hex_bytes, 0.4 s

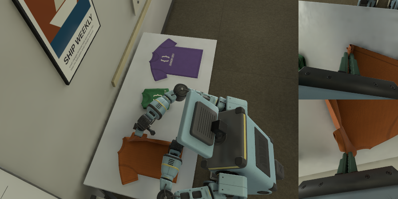R -239 1512 728, -37 93 7, -25 -3 -97, 4. L 46 1592 663, 11 91 41, -25 42 -87, 5. Base. Camera 1638, -9 83 55, 99 10 0

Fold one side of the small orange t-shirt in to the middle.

8105AA8548108C27FBF5080378385A800800800F11800800800
